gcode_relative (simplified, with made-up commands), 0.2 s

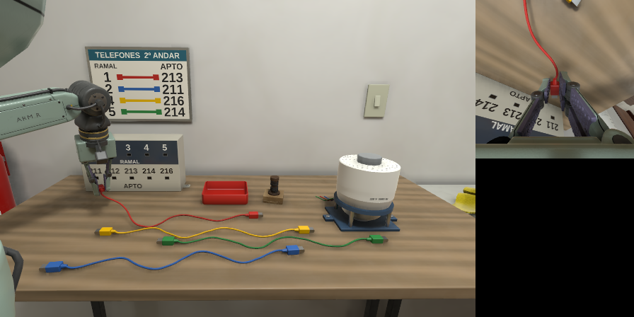R 731 214 81, 17 16 -97, -68 73 0, 16. Base. Camera 134 -243 362, 95 12 -29, 13 -99 1

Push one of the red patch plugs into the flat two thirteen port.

G91 G1 X8.9 Y-6.3 Z1.7 A0.5 B-0.1 C-7.8 S0.0
